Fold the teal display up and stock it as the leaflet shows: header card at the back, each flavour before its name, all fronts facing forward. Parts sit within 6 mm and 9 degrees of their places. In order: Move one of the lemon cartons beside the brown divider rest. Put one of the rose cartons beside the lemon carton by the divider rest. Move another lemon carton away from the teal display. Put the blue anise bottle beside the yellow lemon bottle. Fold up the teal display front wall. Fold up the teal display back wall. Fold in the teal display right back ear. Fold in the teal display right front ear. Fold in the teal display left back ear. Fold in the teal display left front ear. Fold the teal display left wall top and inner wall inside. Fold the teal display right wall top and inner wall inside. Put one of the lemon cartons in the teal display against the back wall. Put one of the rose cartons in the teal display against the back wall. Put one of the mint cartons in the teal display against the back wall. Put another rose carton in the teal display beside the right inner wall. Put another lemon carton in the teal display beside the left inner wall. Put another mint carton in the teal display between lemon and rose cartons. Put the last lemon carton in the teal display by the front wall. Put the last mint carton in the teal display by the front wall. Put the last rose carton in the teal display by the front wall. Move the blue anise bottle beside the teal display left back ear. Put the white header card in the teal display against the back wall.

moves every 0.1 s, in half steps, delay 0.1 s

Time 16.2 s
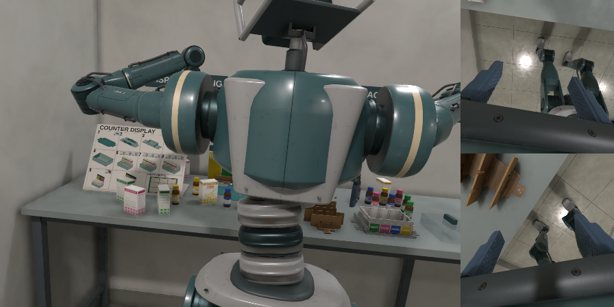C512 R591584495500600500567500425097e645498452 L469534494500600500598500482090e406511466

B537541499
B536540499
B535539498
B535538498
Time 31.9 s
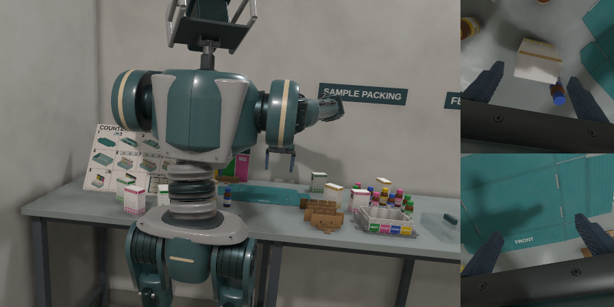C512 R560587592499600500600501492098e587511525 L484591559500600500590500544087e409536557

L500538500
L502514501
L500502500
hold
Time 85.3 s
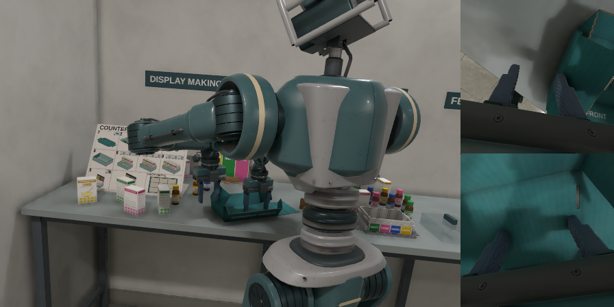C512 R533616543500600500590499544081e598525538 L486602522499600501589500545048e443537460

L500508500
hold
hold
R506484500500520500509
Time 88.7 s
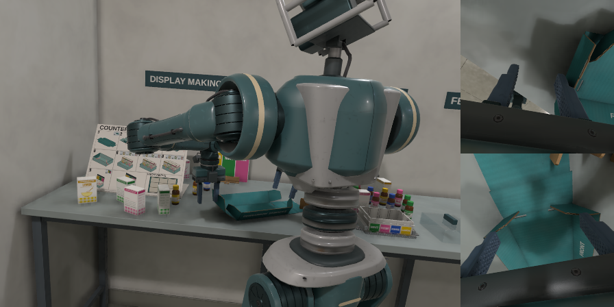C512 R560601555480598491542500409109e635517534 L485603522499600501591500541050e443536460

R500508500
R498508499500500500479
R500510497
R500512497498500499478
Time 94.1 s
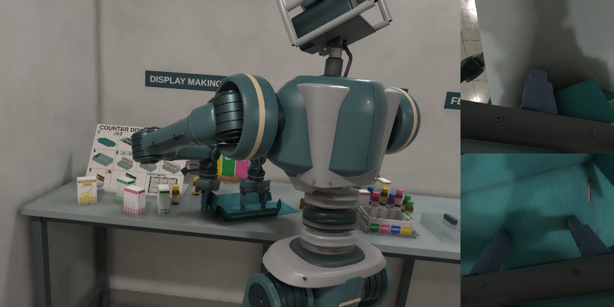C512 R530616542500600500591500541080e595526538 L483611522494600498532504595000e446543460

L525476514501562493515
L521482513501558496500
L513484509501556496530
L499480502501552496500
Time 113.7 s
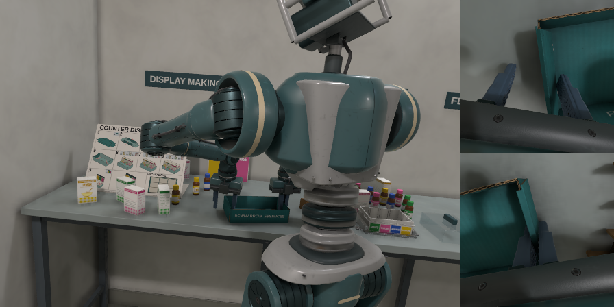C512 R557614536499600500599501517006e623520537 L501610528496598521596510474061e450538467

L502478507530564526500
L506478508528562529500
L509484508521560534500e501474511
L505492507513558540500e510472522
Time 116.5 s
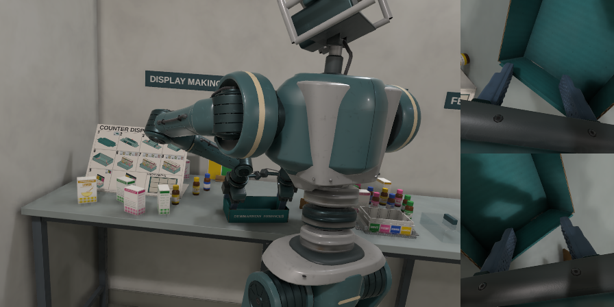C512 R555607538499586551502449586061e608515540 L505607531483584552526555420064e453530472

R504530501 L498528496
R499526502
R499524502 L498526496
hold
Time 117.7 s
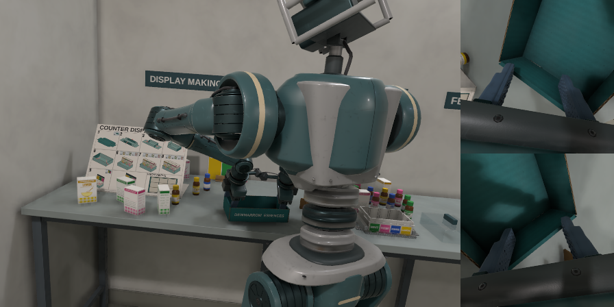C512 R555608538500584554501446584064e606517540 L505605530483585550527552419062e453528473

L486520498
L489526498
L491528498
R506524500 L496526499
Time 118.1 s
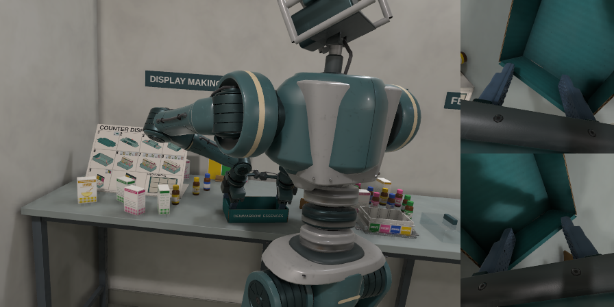C512 R554608538500584554500446584064e606517540 L504607531484585550527553419062e452529472

R503524500 L500526500
R501522498 L500526500
hold
R503522500
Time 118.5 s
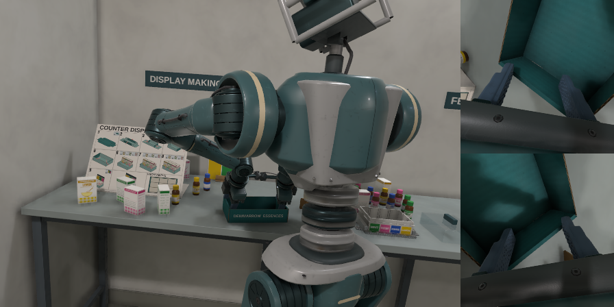C512 R554608538501584555501445584065e605517539 L505607531482584551527554420063e453530473

hold
hold
R503512500 L496524499
R504502501 L493524499
R506494500
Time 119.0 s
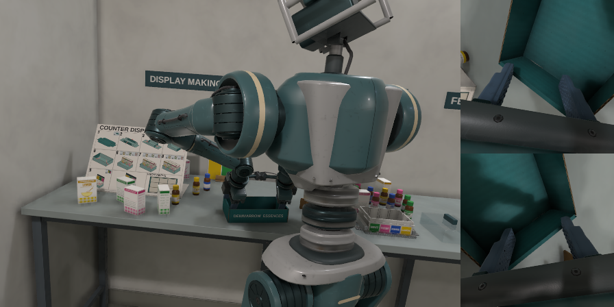C512 R554608538501584554501446584063e605517540 L505607531481584551526555421063e454530473

R506488500
R511490502
R515498505 L494524498
R515510505
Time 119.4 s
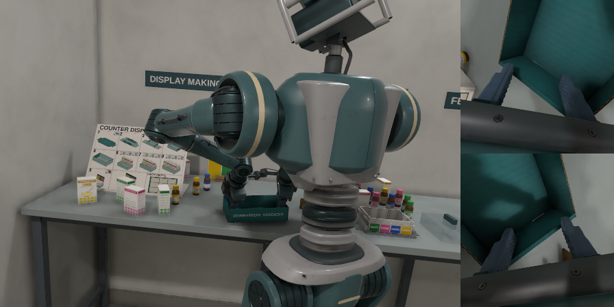C512 R555605538500586552501448586063e607514540 L504607531482584551527554421063e453530472

R513520503
R510526501
R507528501
R501526498 L494524495
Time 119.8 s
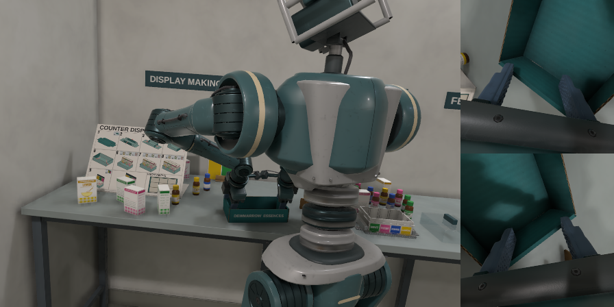C512 R555607538499585552502448585062e608516540 L505607531483584552526555420063e453530472

R498526499 L498524496
R498524499
L498524496
hold
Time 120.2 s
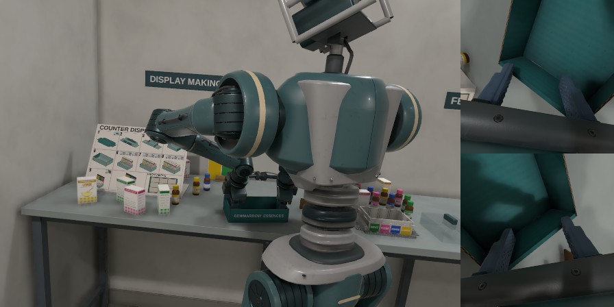C512 R555608538501584554502446584065e605517540 L505607531482584552526555420064e454530473

hold
R503522500 L497514495
R506522500 L495504496
L495496496
L494490498
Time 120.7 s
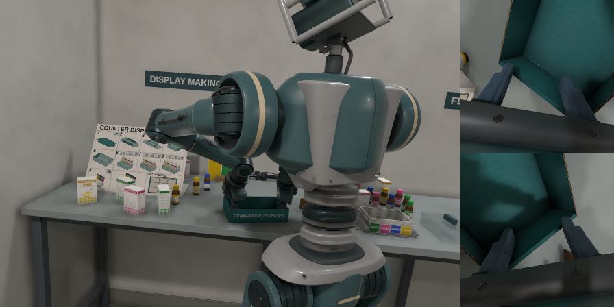C512 R555608538501584554501446584065e605517540 L505607531482584551526554420064e453530473

L489490498
L483498498
L483510498
L486520498
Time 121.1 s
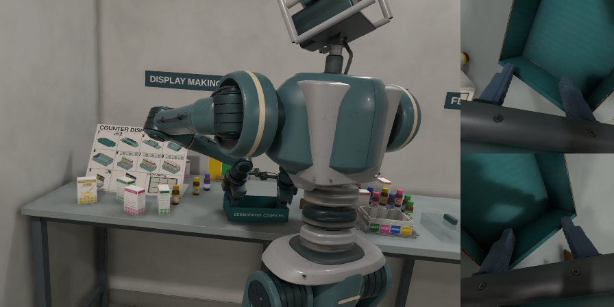C512 R555608538500584554502446584065e606517540 L505605530484585549527552419062e452528472

L490526499
L493528499
R506522500 L497528500
R501522498 L500528500
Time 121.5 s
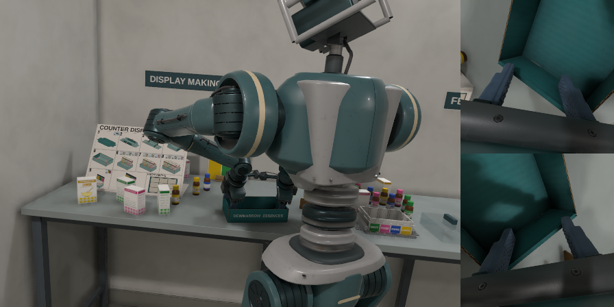C512 R554608538500584554501446584065e606517540 L504607530483585550527553420062e453530472

L500526500
L500526500
hold
hold
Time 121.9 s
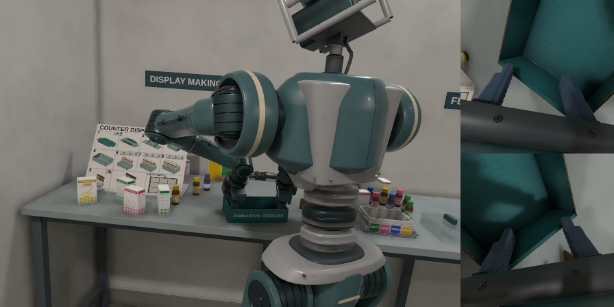C512 R554608538501584555501445584065e605517540 L504607531481584551527555421063e453530472

R504512498 L497526500
R504502498 L494526498
R504492498 L493526499
R506486500
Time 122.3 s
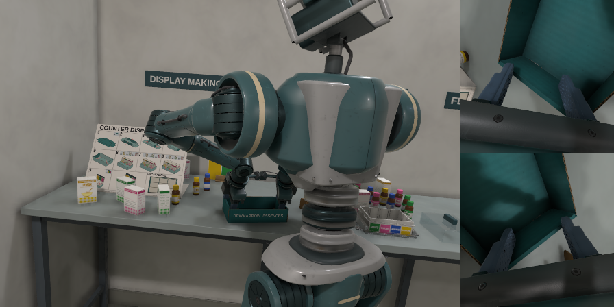C512 R554607538500585553501447585063e606516540 L504607531481584552526555421063e453530472

R511492502
R516500506
R515510505
R513520503
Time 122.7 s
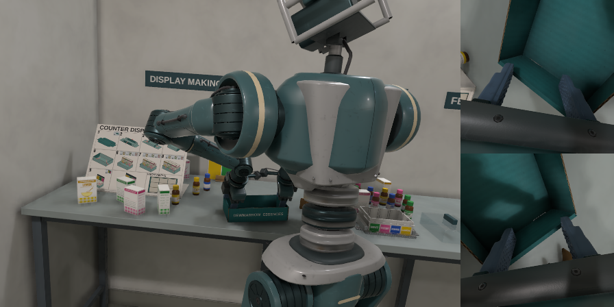C512 R555605538499586552501448586063e608514540 L505607531482584552527555421063e453530472

R510526501
R506528500
R501524498 L494526495e508500507
R498524499 L498526496e509502508
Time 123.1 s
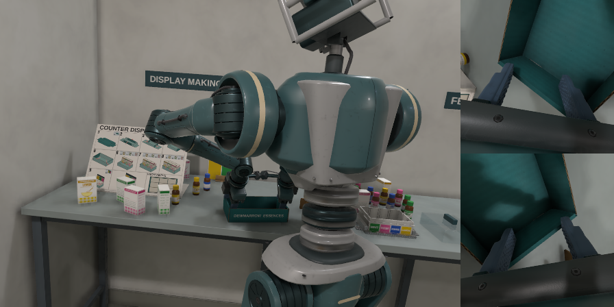C512 R555608538500585553502447585064e607516540 L505607531483584552526555421063e453530472

R498522499
R498522499
hold
hold
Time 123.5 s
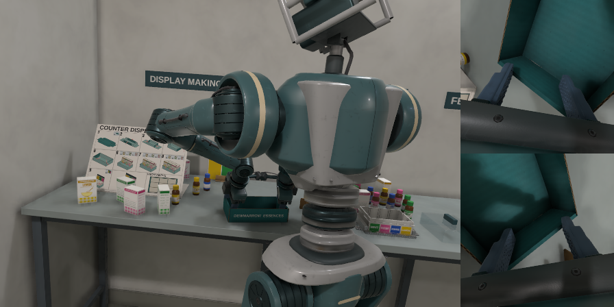C512 R555608538501584554502446584065e605517540 L505607531482584552526555421064e454530473

R494514498 L501518496
R490506497 L505510497
R487494497 L508498497
R484478497 L511480499
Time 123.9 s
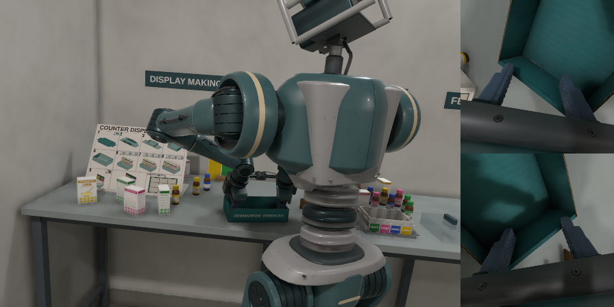C512 R554608538502585553501447585063e605516540 L505607531481584550526554420063e454529473

R493448499 L507448501
R500422500496502502500 L503416500
R513406506495512506500 L492396488497492495500
R525406514494526513535 L482388474496482489528e467436477
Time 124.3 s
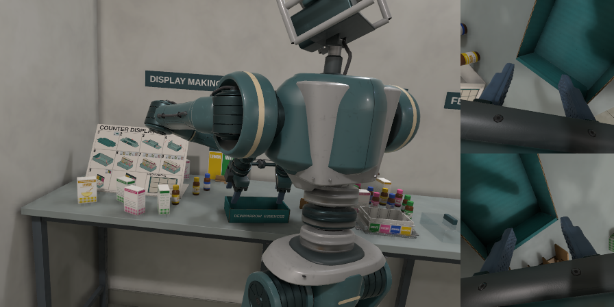C512 R553595538501586550503450586062e607509540 L506594531482586548528551419062e453524474

R541434522490540521500 L464396453494466479500e451444456
R552468529488552526500 L449412433492452472500
R558492531487558528500 L439428421490442468500
R558500531488558526500 L436432418489440470500
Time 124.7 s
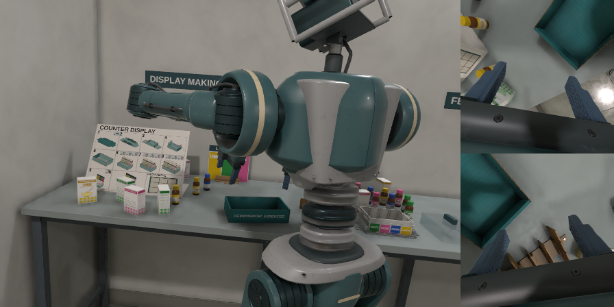C512 R562583543501590543537459584087e624501537 L498573519485590540556541428086e443513465

R559504532486560525500 L437436417488438471500
R559504532488560524500 L437436417487436473500e453470402
R558504531487560521500 L437436417485436474500e464474403
R556502530487560521500 L437434417484436479500e468476399
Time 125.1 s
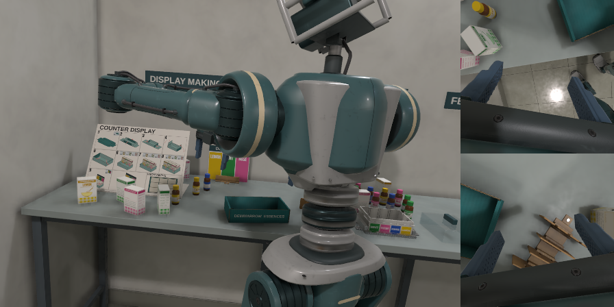C512 R575584549501594534575477562097e643505530 L485560502490596527588521458090e431507445

R558502531486562520500 L435432416483436480500
R559504529487562518500 L437434417483434483500
R558502531487562515500 L437432417482434484500
R559502532485562514500 L438434418480434486500
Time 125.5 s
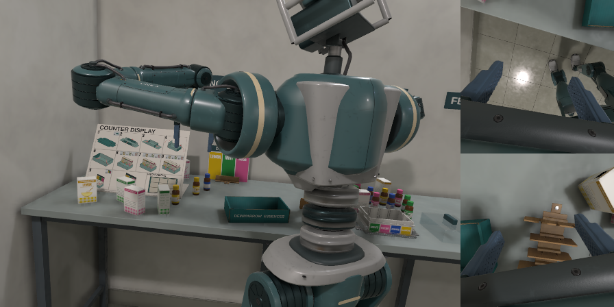C512 R587584555500597524597494523097e654508523 L472545484495599513600505501090e425503424

R559502532487562512500 L443440425482440490500
R558502531488562511500e520500480 L451450437485450493500
R558502531487562510500 L469470463490468497500
R558500531486562507500
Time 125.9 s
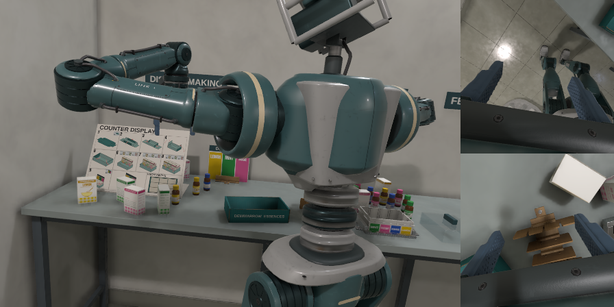C512 R599584562500599514598503478097e661509517 L461533470499600502592500539090e425503408

R561502531485564505500
R556502530486562504500
R553502527487558502500
R544502522489548501500
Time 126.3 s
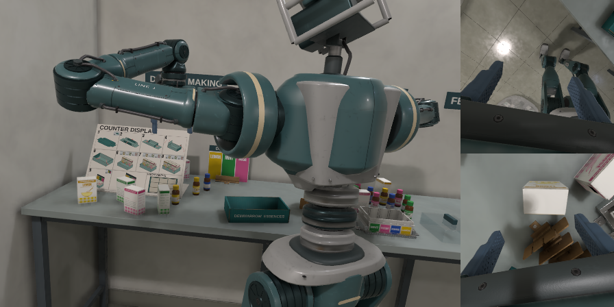C512 R611584568500600503577502437097e663510515 L460533469499600500591501541090e425503407

R525500514494528500500 L500500500
R509500505498510499500
hold
hold
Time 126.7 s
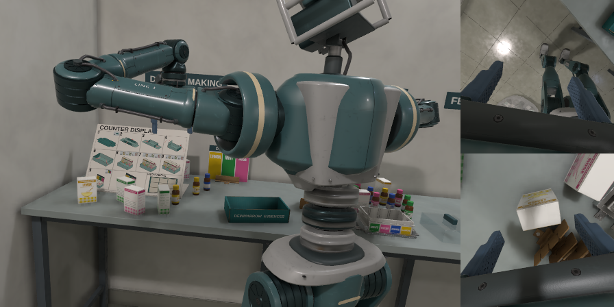C512 R616584570500600499565500424097e663510515 L460533469499600500591501541090e425503407

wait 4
L501498498
hold
L500500500
hold
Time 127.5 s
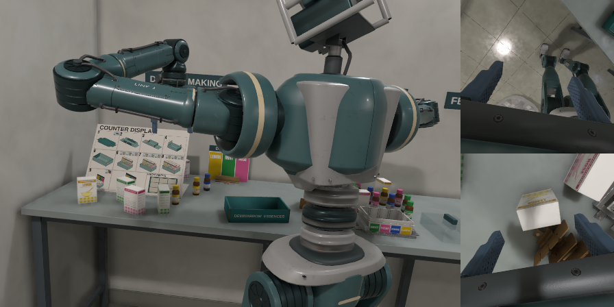C512 R616584570500600500565500424097e663510515 L461533469499600500591501541090e425503407

R501516498500502500494
R504540495
R507558495502502501494
R504562498
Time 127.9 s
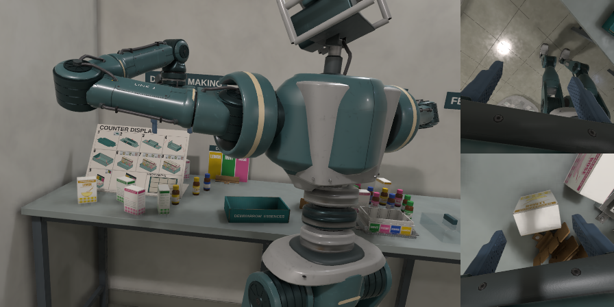C512 R616590570500600500564500423087e663511515 L460533469499600500591501541090e425503407

R501548498501500498477e490506512
R498526499e494500510
Re497498503
hold
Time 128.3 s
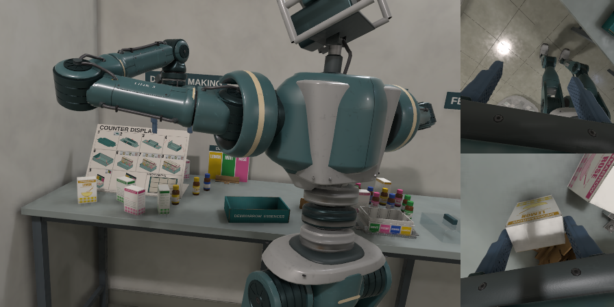C512 R617598570500600500564500423067e661512517 L460533469499600500591501541090e425503407

hold
R500466500
R500430500
R499398502
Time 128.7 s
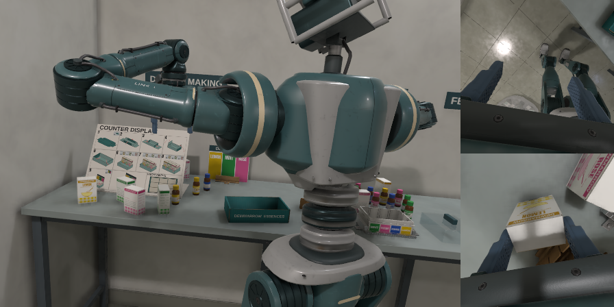C512 R617593570500600500564500423066e662512516 L460533469499600500591501541090e425503407

R497384500499502502500
R478384495499514502500
R456400486500528500500e492476506
R426438479500542500500e474470525
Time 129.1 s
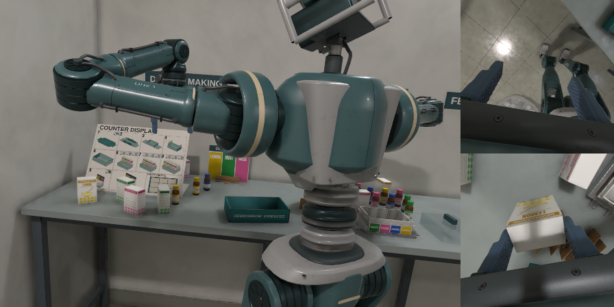C512 R614570569499600500559501419066e665509513 L461533469499600500591501541090e425503407

R404474473498556499500
R394496470498562499500
R391502467500564500500
R392504466499566502500
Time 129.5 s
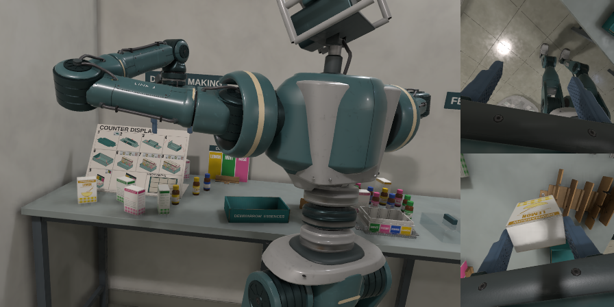C512 R594565563500600500523500403066e657503520 L460533469499600500591501541090e425503407

R393504469499566502500
R394504470500564500500e428480541
R393504469502564501500e419480539
R393502469502566501500e415482535
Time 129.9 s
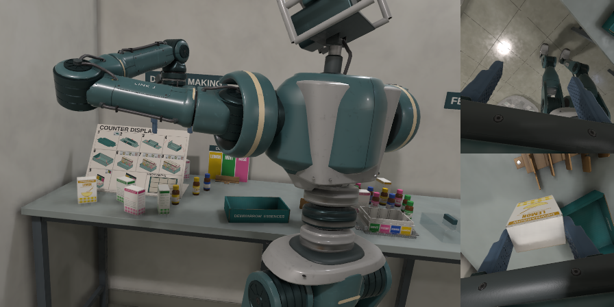C512 R571566556500600500476500403066e643500529 L461533469499600500591501541090e425503407

R394502467499566502500e410488531
R393502469499566502500e404488526
R394502470500564500500e402488519
R394502470500564500500
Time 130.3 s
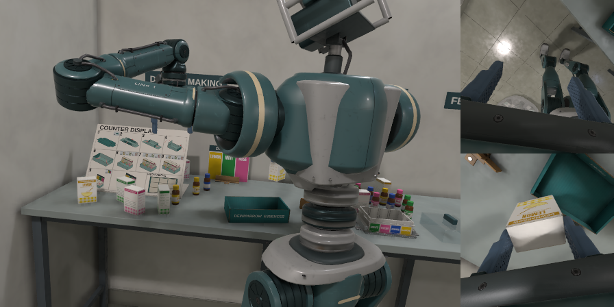C512 R552566551500600500439500421066e624497536 L461533469499600500591501541090e425503407

R394502467500566500500
R394504467500566500500
R397506470500562500500
R413516476500552503500
